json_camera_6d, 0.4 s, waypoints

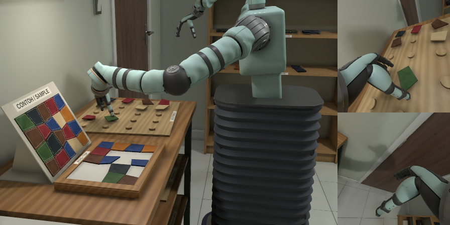R 86 -383 1904, 0 95 30, -81 -18 55, 81, tips 13 -10 103, 18 89 104, 3 90 105. L -236 -4 1453, 23 87 44, 57 25 -78, 52, tips 13 5 104, 13 -83 105, 5 -37 63. Base. Camera 486, 0 -95 -30
{"right": {"position": [0.086, -0.383, 1.904], "rotation": [-0.581, 0.244, -0.776, -0.814, -0.177, 0.554], "gripper": 0.081, "thumb": [0.013, -0.010, 0.103], "index": [0.018, 0.089, 0.104], "middle": [0.003, 0.090, 0.105]}, "left": {"position": [-0.236, -0.004, 1.453], "rotation": [0.793, -0.429, 0.433, 0.566, 0.255, -0.784], "gripper": 0.052, "thumb": [0.013, 0.005, 0.104], "index": [0.013, -0.083, 0.105], "middle": [0.005, -0.037, 0.063]}, "base": [0.000, 0.000, 0.000]}

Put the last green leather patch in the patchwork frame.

{"right": {"position": [0.086, -0.383, 1.904], "rotation": [-0.581, 0.243, -0.776, -0.814, -0.177, 0.554], "gripper": 0.081, "thumb": [0.013, -0.010, 0.103], "index": [0.018, 0.089, 0.104], "middle": [0.003, 0.090, 0.105]}, "left": {"position": [-0.228, 0.015, 1.468], "rotation": [0.788, -0.428, 0.443, 0.572, 0.242, -0.784], "gripper": 0.042, "thumb": [0.013, -0.003, 0.104], "index": [0.013, -0.075, 0.105], "middle": [0.005, -0.036, 0.063]}, "base": [0.000, 0.000, 0.000]}
